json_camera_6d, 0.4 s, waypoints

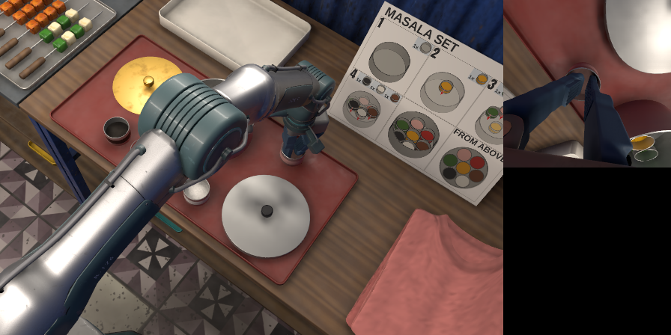R 89 -41 1169, -8 45 89, -98 13 -15, 7. Base. Camera 1050, 7 -45 -89
{"arm": {"position": [0.089, -0.041, 1.169], "rotation": [0.187, 0.883, -0.431, -0.979, 0.134, -0.151], "gripper": 0.007}, "base": [0.000, 0.000, 0.000]}

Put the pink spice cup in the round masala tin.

{"arm": {"position": [0.089, -0.042, 1.167], "rotation": [0.188, 0.883, -0.431, -0.979, 0.134, -0.152], "gripper": 0.015}, "base": [0.000, 0.000, 0.000]}
